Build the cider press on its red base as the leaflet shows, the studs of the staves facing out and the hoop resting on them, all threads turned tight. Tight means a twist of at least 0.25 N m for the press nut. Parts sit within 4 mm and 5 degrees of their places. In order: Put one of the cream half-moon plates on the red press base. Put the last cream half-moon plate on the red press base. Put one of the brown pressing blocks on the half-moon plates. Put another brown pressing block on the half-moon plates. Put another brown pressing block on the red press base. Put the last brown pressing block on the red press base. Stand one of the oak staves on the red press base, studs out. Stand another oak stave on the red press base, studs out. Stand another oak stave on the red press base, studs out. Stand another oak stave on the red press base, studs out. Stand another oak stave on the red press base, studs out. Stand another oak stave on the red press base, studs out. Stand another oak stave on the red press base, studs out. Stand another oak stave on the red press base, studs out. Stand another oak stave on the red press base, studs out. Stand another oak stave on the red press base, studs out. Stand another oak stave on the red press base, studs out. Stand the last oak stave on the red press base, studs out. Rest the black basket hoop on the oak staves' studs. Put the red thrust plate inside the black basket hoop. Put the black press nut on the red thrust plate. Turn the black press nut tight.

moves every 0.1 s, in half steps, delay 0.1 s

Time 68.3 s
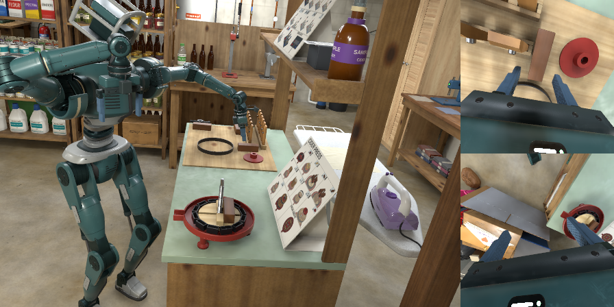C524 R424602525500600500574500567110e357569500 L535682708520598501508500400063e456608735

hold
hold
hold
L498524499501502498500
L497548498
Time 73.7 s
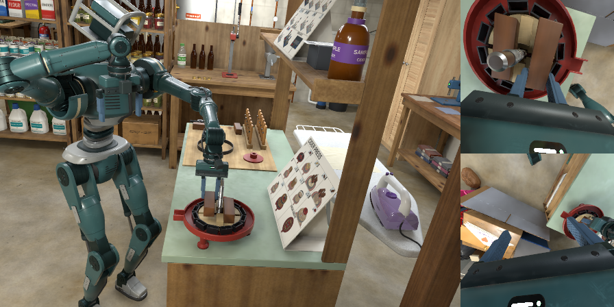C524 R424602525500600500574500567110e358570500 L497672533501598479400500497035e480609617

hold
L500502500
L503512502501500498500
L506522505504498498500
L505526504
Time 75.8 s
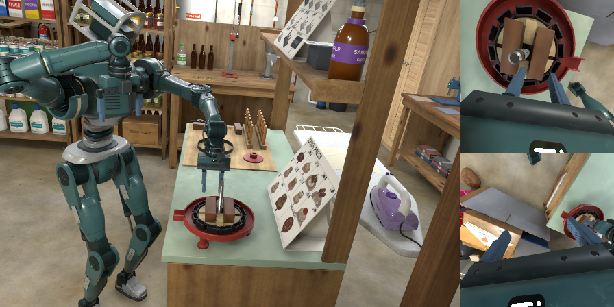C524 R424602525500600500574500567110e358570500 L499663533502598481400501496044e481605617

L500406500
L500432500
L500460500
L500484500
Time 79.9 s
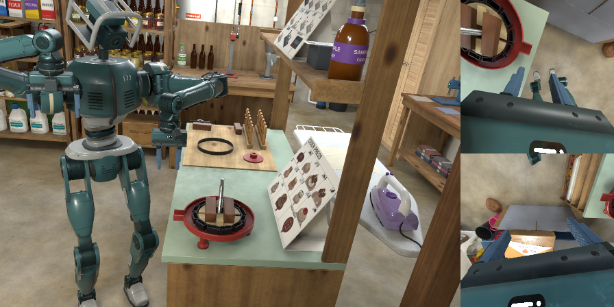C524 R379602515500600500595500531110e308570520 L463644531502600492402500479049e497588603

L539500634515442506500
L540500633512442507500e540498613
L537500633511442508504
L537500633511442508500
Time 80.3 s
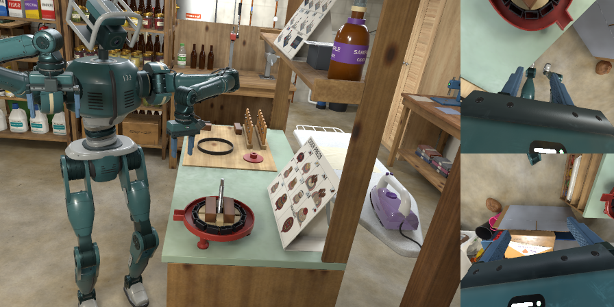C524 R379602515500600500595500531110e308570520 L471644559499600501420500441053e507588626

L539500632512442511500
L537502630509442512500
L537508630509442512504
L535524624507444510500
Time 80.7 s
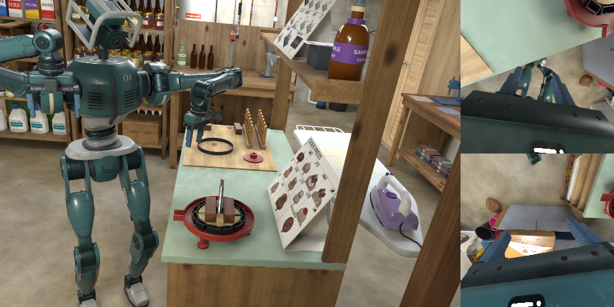C524 R379602515500600500595500531110e308570520 L479644587491599504451499413057e510593656

L533544615506448512500
L528574599504456511500
L522600577502466507500
L514616548503478502500
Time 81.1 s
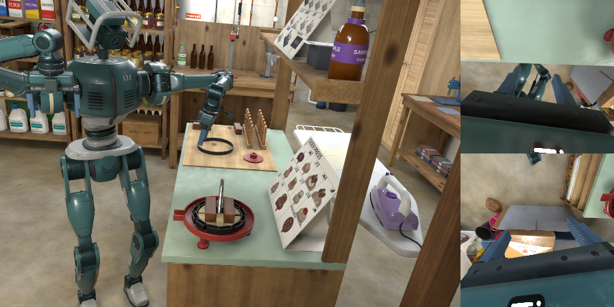C524 R379602515500600500595500531110e308570520 L486654611481598502487499401061e500603686

L506620525502488501500e488508513
L503600510e501506496
L502568504
L502534501
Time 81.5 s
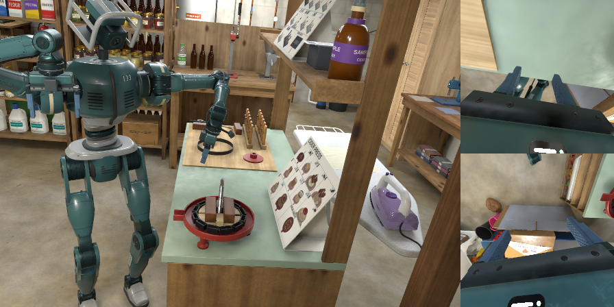C524 R379602515500600500595500531110e308570520 L487678618478598501498500400061e497606692

hold
hold
hold
hold
hold
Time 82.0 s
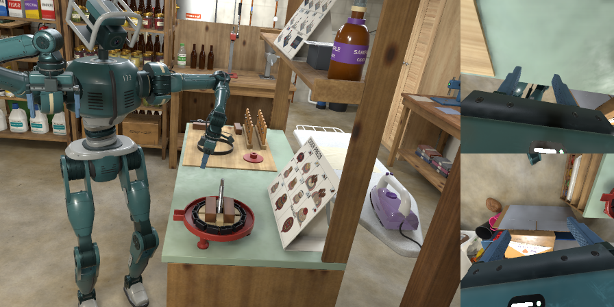C524 R379602515500600500595500531110e308570520 L487682618479598500497500400061e497606691

L500498497
hold
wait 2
B498501500
B491505500
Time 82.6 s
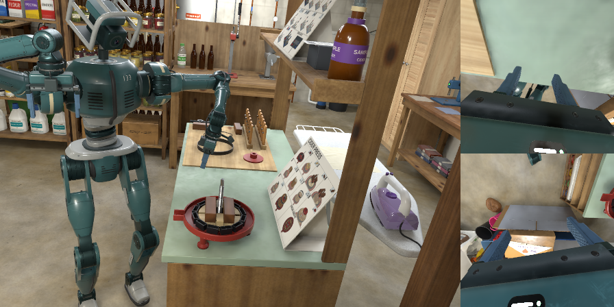C524 R379602515500600500595500531110e308570520 L487682618479598500497500400061e498606690

B482511500
B472518501
B464523501
L500500503 B456527501
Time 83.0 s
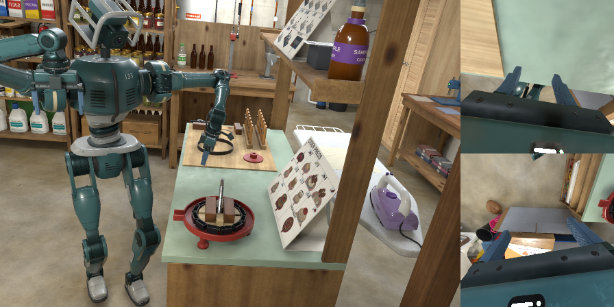C524 R379602525500600500595500531110e308570528 L487682628479598501498500400061e497606698

B451531500
B446534501
B443535501
B442536501
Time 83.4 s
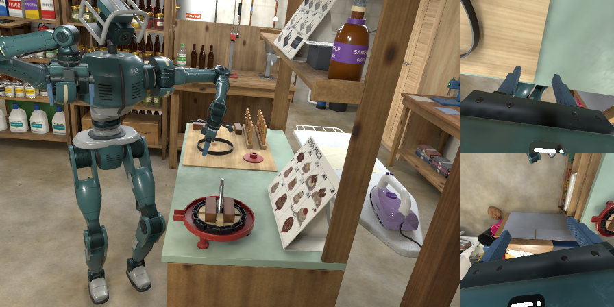C524 R379602551500600500595500531110e308570552 L487682654479598500498500400061e497606723

B444535501
B447534501
B450531500
B455528500
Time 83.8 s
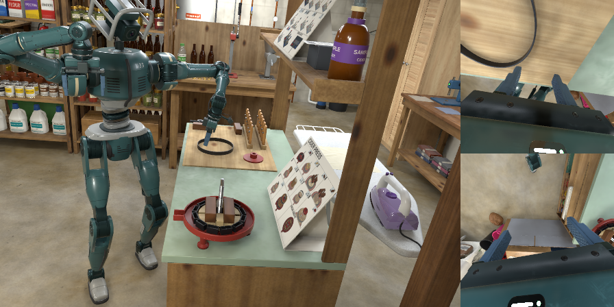C524 R379602579500600500595500532110e308570580 L486682683479598500498500400061e496606752

B462523501
B471518501
B480513500
B489507500
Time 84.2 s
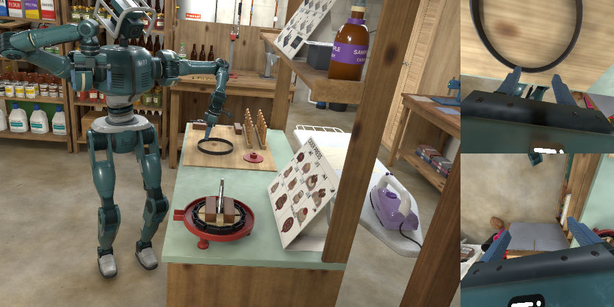C524 R378601597500600500595500532110e307570600 L486682701479598500498500400061e495606772

hold
B500500500
B499501500
B497502500
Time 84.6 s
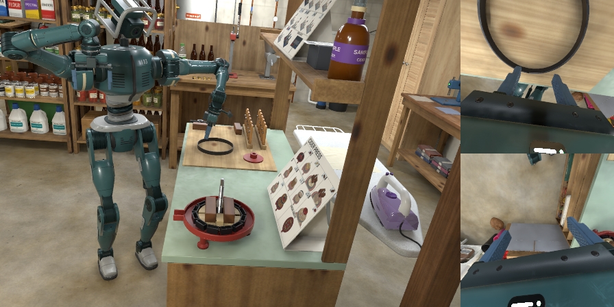C524 R378602598500600500595500532110e307570603 L486682702479598500498500400061e495606775

B496503500
B495503500
B494503500
B494504500
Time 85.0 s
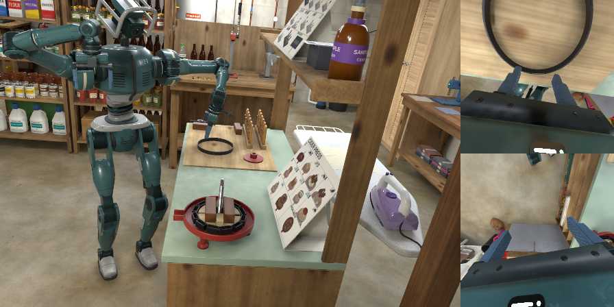C524 R378602601500600500595500532110e307570605 L486682705479598500498500400061e495606777

B494504500
B493505500
B492505500
B492505500
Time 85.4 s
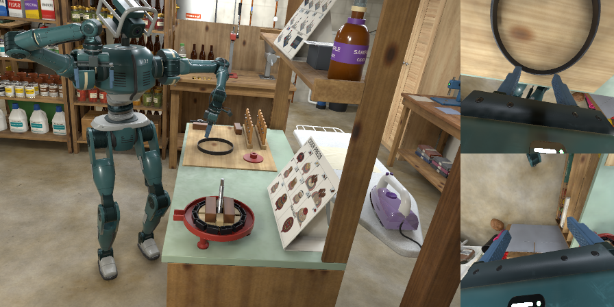C524 R378602604500600500595500532110e307570608 L486682708479598500498500400061e495606780

B491505500
B491505500
B491506500
B491506501
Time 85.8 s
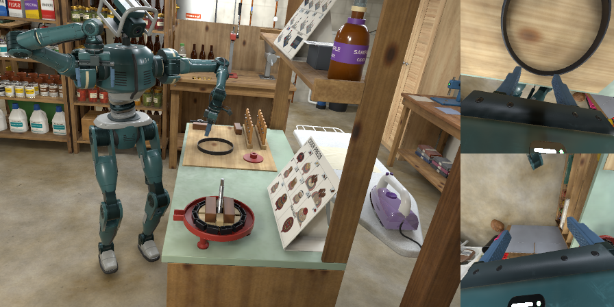C524 R378602609500600500595500532110e307570612 L486682712479598500498500400061e495606784

B491506501
B491506500
B491506500
B491505500
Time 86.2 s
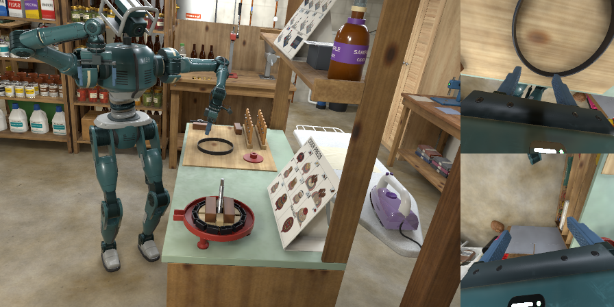C524 R378602613500600500595500532110e307570617 L486682717479598500498500400061e495606789

B491505500
B492505500
B492505500
B493504500
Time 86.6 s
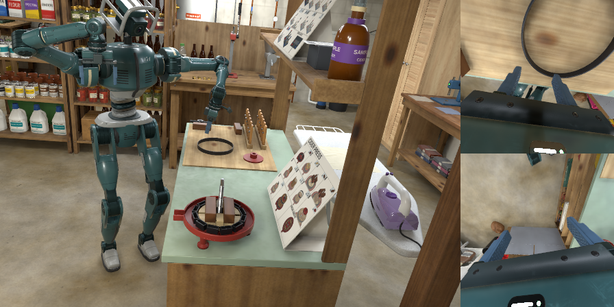C524 R378602618500600500595500532110e307570621 L485682721479598500498500400061e495606793

B493504500
B494504500
B495503500
B496503500
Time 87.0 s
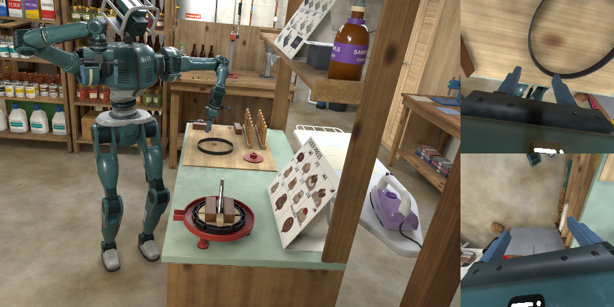C524 R378602621500600500595500532110e307570625 L485682725479598500498500400061e495606797

B497502500
B497502500
hold
hold
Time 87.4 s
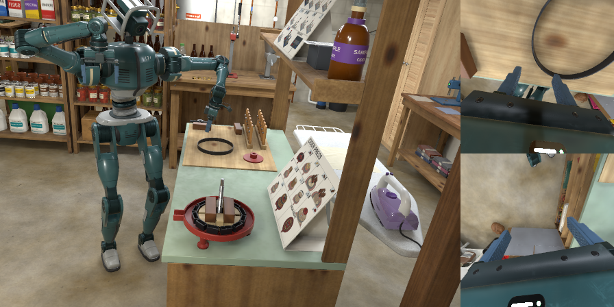C524 R378602622500600500595500532110e307570627 L485682726479598500498500400061e495606799

hold
hold
B499501500
hold
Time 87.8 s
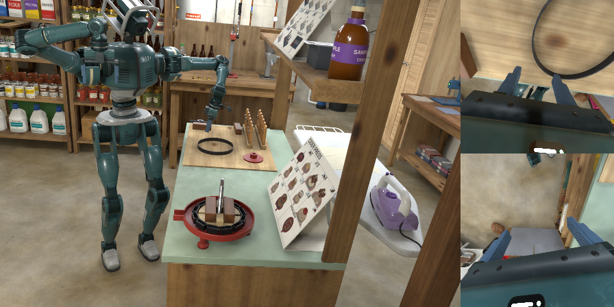C524 R378602622500600500595500532110e307570627 L485682726479598500498500400061e495606799

B498501500
hold
B498501500
B498501500
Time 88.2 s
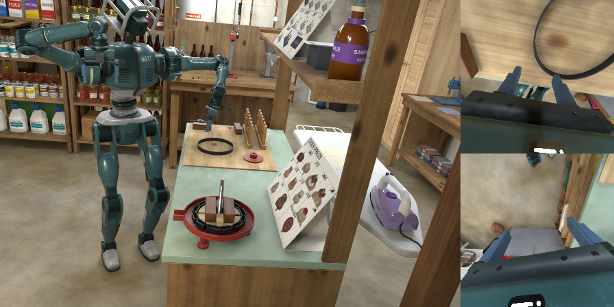C524 R378602623500600500595500532110e307570627 L485682727479598500498500400061e495606800

B497502500
B497502500
B497502500
B497502500
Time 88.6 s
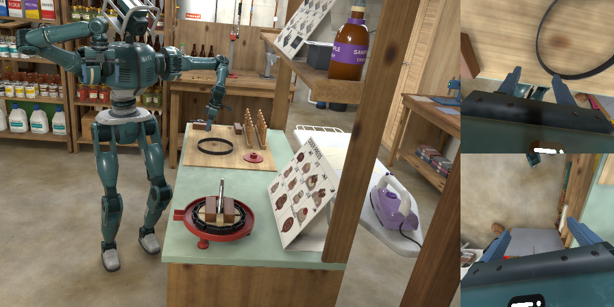C524 R378602625500600500595500532110e307570629 L485682729479598500498500400061e495606801

B497502500
B496502500
B496502500
B496503500
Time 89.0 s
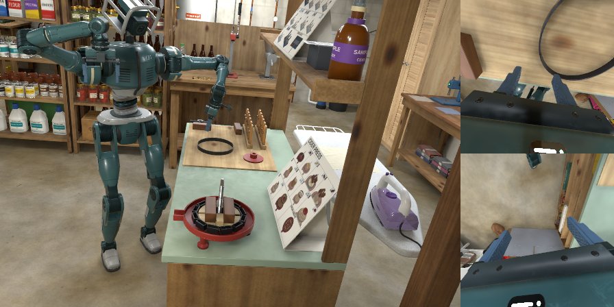C524 R378602626500600500595500532110e307570630 L485682730479598500498500400061e495606802

B496503500
B496503501
B496503501
B495503500
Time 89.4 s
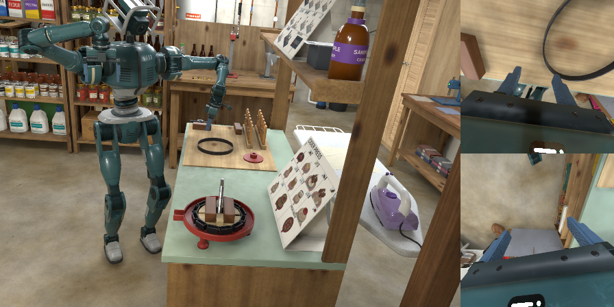C524 R378602628500600500595500532110e307570632 L485682733479598500499500400061e495606805

B495503499
B495503500
B495503500
B495502500
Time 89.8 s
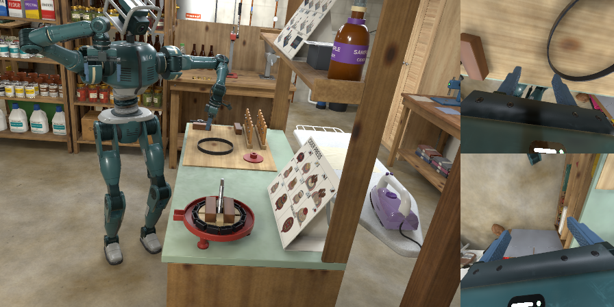C524 R378602631500600500595500532110e307570635 L485682735479598500498500400061e495606807

B496502500
B496503500
B495503500
B495503500
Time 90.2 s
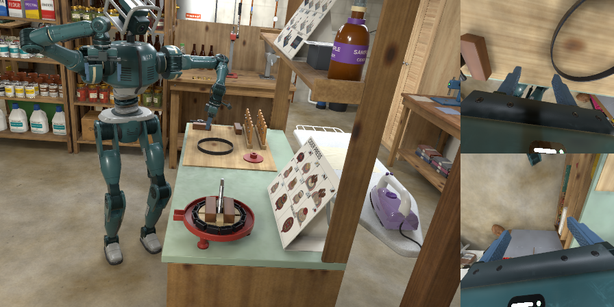C524 R378602633500600500595500532110e307570637 L485682737479598500498500400061e494606809

B496503500
B496503500
B496503500
B496502501
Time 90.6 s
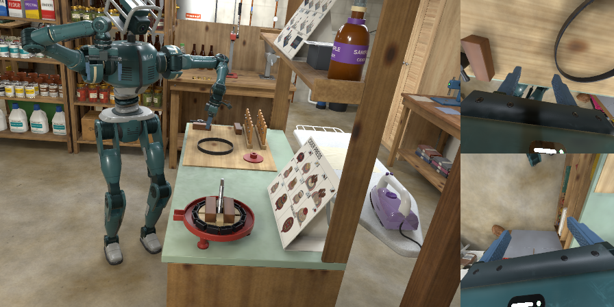C524 R378602635500600500595500532110e307570639 L485682739479598500498500400061e494606812

B496502500
B496502500
B496502500
B497502500
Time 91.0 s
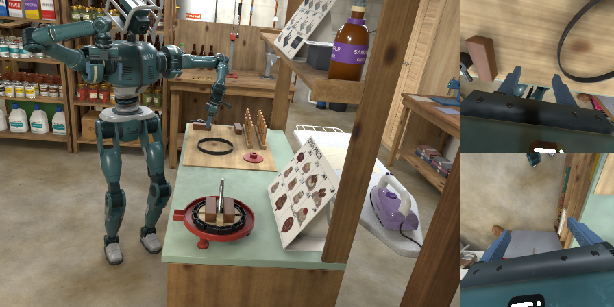C524 R377602637500600500595500532110e307570641 L485682741479598500498500400061e494606814

B497502500
B497502500
B498502500
B498502500
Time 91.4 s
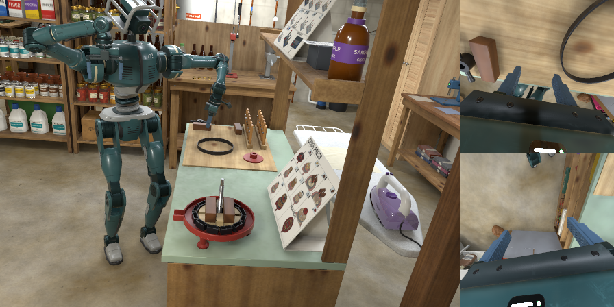C524 R378602639500600500595500532110e307570643 L485682743479598500499500400061e494606815

hold
B498501500
hold
hold
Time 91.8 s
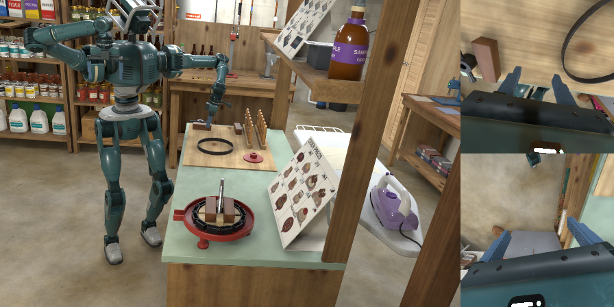C524 R378602640500600500595500532110e307570644 L485682744479598500498500400061e494606816

hold
B499500500
B494503500
B484510500
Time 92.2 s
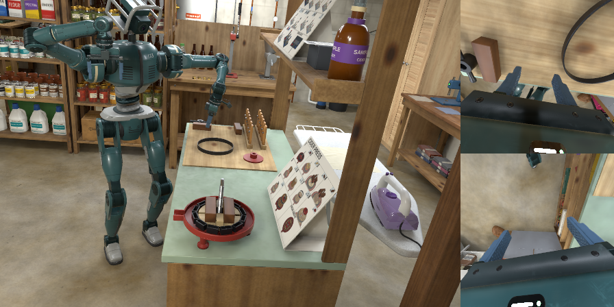C524 R378602640500600500595500532110e307570644 L485682744479598500498500400061e494606816

L500500503 B471519501
B460525501
B455528501
B456527500
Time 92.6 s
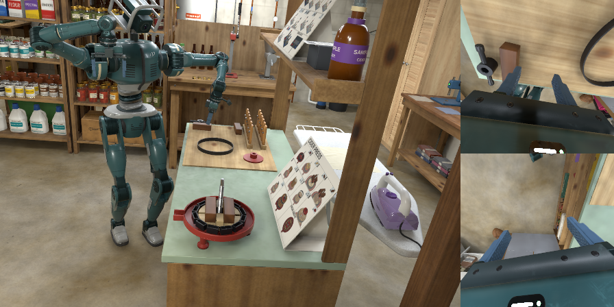C524 R377602656500600500595500532110e307570657 L485682760479598500499500400061e494606829

B464523500
B476515500
B490506501
hold
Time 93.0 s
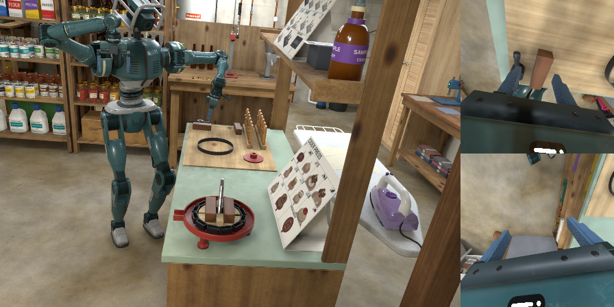C524 R377601673500600499595501532110e306570675 L484682777479598500499499400061e493606848

hold
hold
hold
hold
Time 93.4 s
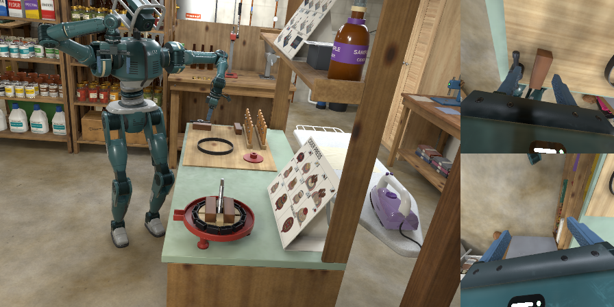C524 R377602671500600500595500532110e306570675 L484682776479598500499500400061e493606848

hold
L494510488
L490522480500502500500
L494538485
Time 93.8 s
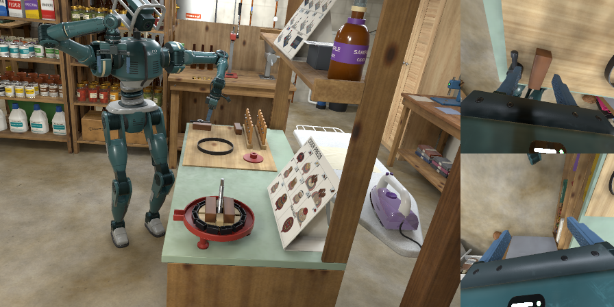C524 R377602671500600500595500532110e306570675 L483683774479598500499500400061e494606847

L499548494
L500550500
L499542502500500500460
L500526500500500500460
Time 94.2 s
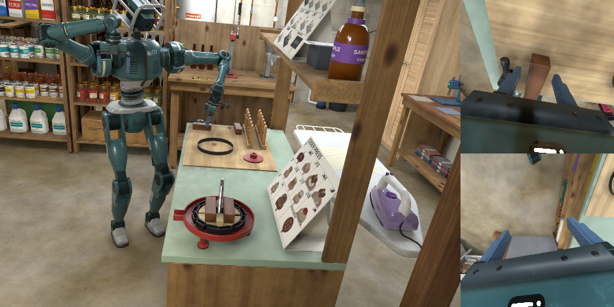C524 R377602671500600500595500532110e306570675 L483693773479598500498500400060e498606841

L500508500500500500460
L500500500498500499460
L500498500498500499461
hold
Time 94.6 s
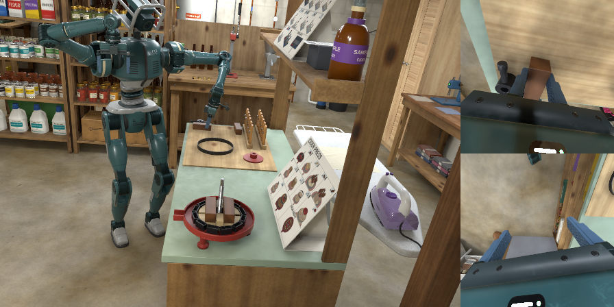C524 R377602671500600500595500532110e306570675 L483695773479598500498500400036e498606840

L500496500
L500470500
L502438497
L506406489
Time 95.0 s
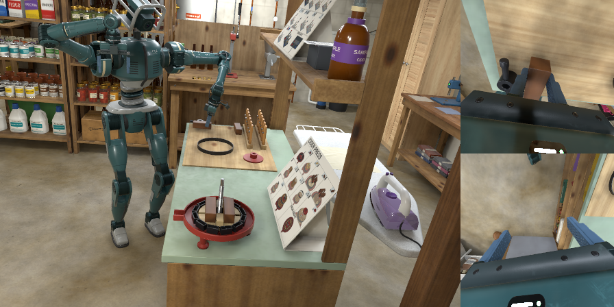C524 R377602671500600500595500532110e306570675 L483691773479598500498499400035e498606841

L511388476502500501500
L524392448
L537408420502498501500
L550440397502496501500e542472404
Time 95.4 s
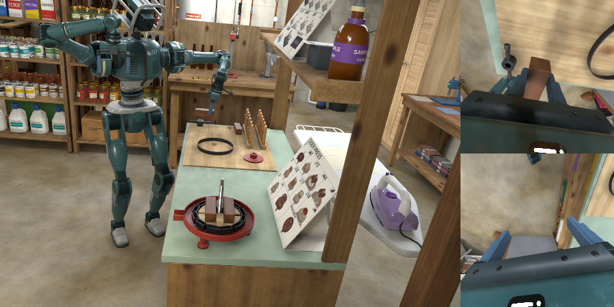C524 R377602672500600500595500532110e306570675 L487669765479598500498500400035e497604842

L557468388500496500500e540466390
L562486381498496499500
L561496379498496499500
L559502379498496499500
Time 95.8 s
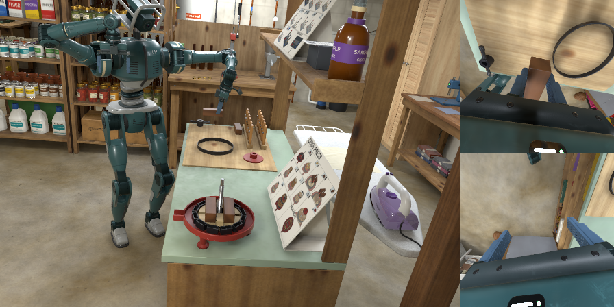C524 R377602671500600500595500532110e306570675 L499662742479598500501500400035e506598820

L555502386498496499500
L546502409498496499500
L533502437
L518502469
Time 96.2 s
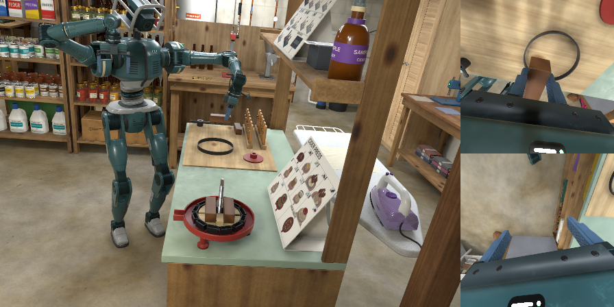C524 R377602671500600500595500532110e306570675 L509662720479598500504500400035e507597796

hold
hold
hold
hold
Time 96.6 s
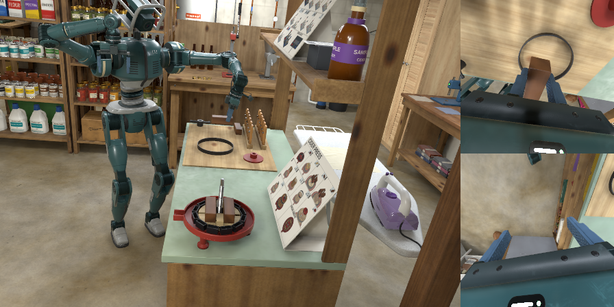C524 R377602671500600500595500532110e306570675 L511662717479598499504500400035e507597791

hold
L500502500
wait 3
B501500500
hold
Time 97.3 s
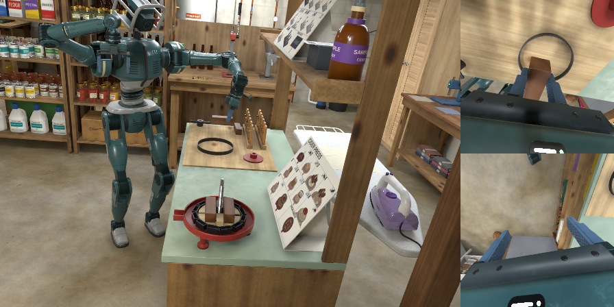C524 R377602671500600500595500532110e306570675 L511662717479598499504500400035e507598791

B502499500
B502498500
B503497500
B504497500
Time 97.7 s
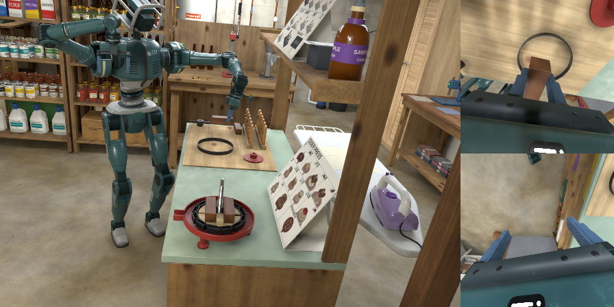C524 R377602670500600500595500532110e306570675 L511662716479598499504500400035e507598791

B505497500
B506497500
B506496500
B507496500
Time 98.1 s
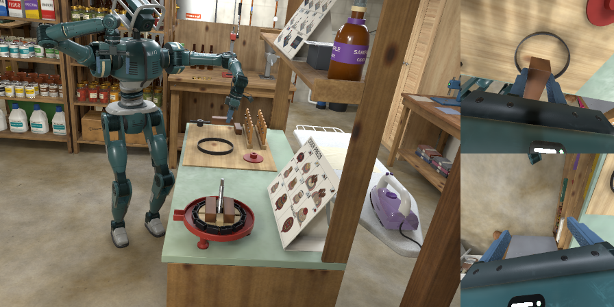C524 R377602668500600500595500532110e306570672 L511662714479598499504500400035e507598788

B507495500
B508495500
B508495500
B509495500
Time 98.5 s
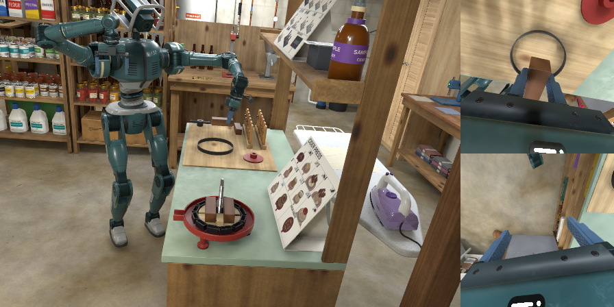C524 R377602664500600500595500532110e306570669 L511662710479598499504500400035e507598785

B509494500
B509494500
B509494500
B509494500
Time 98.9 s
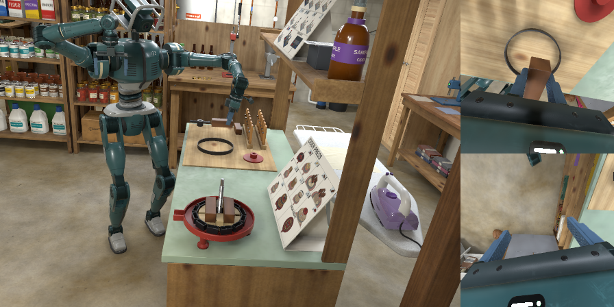C524 R377602659500600500595500532110e306570664 L511662705479598499504500400035e507598780

B509494500
B509495500
B509495500
B509495500
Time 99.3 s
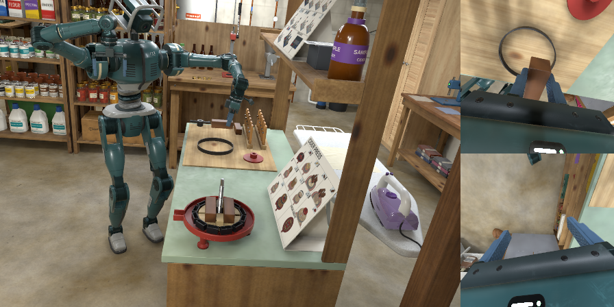C524 R377602655500600500595500532110e307570659 L511662701479598499504500400035e507598775

B509494500
B508495500
B507495500
B507496500
